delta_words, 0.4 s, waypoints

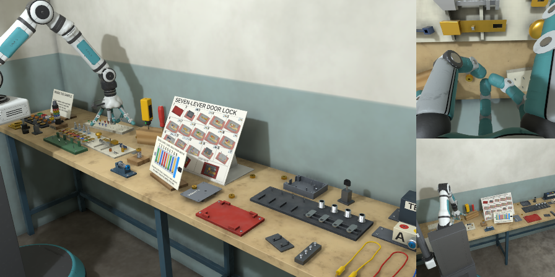R -498 656 2033, 3 100 3, 18 -3 98, 8, tips 0 -12 132, 109 -35 133, 8 10 133, -7 10 132, -111 -36 131. Base. Camera 750, -2 35 94, 100 5 0

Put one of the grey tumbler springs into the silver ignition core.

R right 2 down 14 away 110 tipnear 2 tipleft 2 close 1t500500500i504499496m500500500r500500500l498499498 B500500500
